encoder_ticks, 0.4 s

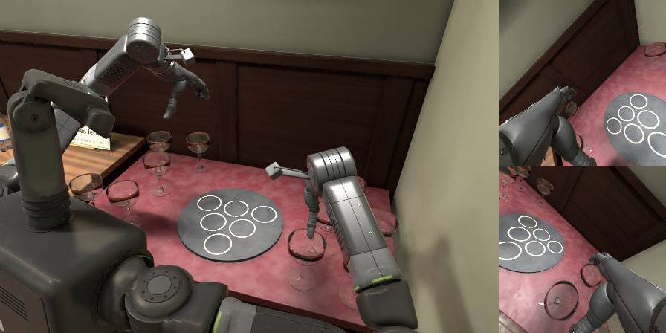R joints 99 80 -62 119 91 -79 20, 447 -324 235, 0 0 -100, 94 35 0, 96, tips 15 -35 108, 21 129 108, 4 129 110, -13 129 106, -30 123 85. L joints 120 19 -59 91 72 -115 64, 503 58 397, 0 0 -100, -100 0 0, 96, tips 15 35 107, 21 -128 109, 4 -129 109, -13 -129 105, -30 -124 85. Torso joints 170. Base. Camera -135 -477 742, 74 40 -54, 48 -88 1
3177,2962,1347,3407,3080,1153,2277,96,15,-35,108,21,129,108,4,129,110,-13,129,106,-30,123,85,3409,2267,1381,3087,2868,744,2771,96,15,35,107,21,-128,109,4,-129,109,-13,-129,105,-30,-124,85,170,0,0,2048

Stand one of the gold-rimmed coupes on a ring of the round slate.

3126,2988,1313,3438,3041,1226,2282,96,15,-21,118,21,114,119,4,114,121,-13,114,118,-28,111,97,3411,2388,1279,3166,2923,863,2758,96,15,21,118,21,-114,120,4,-116,121,-13,-117,116,-29,-114,95,171,0,0,2048
